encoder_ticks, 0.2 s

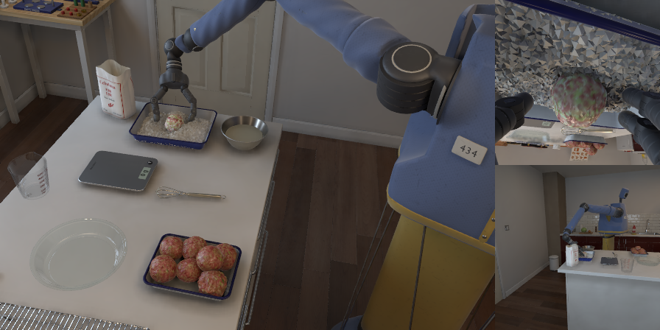R joints 66 117 -140 60 31 76 -27, 5 -1030 954, 55 44 -71, -63 78 -1, 103, tips 0 -63 176, 15 62 178, -15 62 178. Torso joints 806. Base. Camera 1088 -60 1890, -67 -40 -62, -55 83 6
2798,3376,452,2736,2397,2912,1743,103,0,-63,176,15,62,178,-15,62,178,806,0,0,2048

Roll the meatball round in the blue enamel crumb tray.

2706,3382,511,2791,2345,2846,1707,104,0,-64,176,15,62,178,-15,62,178,805,0,0,2048
